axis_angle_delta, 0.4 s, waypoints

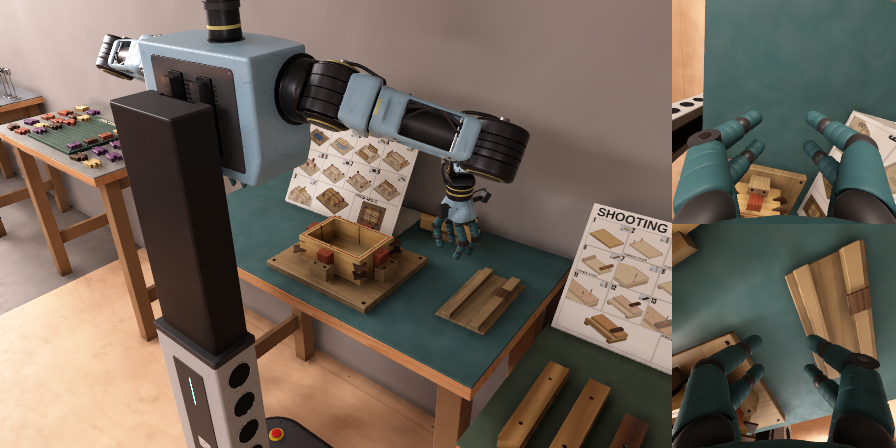R 419 -296 103, 0 0 -100, -36 -93 0, 44, tips 19 -30 131, 19 30 131, -19 30 131, -19 -31 132. L 317 340 151, 0 0 -100, 96 27 0, 44, tips 19 30 131, 19 -30 131, -19 -30 131, -19 30 131. Base. Camera -572 -808 781, 65 58 -49, 65 -76 -4

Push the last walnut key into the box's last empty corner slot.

right position: 1.5 -12.5 -4.0; rotation: -0.01 -0.01 1.00 21.3; gripper: 4.4; thumb: 0.0 0.0 0.0; index: 0.0 -0.1 0.0; middle: 0.0 0.0 0.0; ring: 0.0 0.1 0.0
left position: 0.0 0.0 0.0; gripper: 4.4; thumb: 0.0 0.0 0.0; index: 0.0 0.0 0.0; middle: 0.0 0.0 0.0; ring: 0.0 0.0 0.0
base: 0.0 0.0 0.0
